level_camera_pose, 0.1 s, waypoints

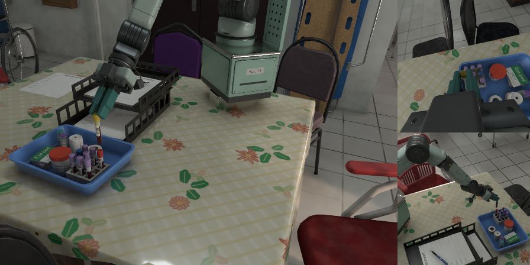R -228 370 722, -30 66 -69, -92 0 40, 13. Camera 1316, 2 50 87, 100 -5 0
R443593430470566431408500540013

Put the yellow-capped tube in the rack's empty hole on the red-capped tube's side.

R440597425470566431408500540000
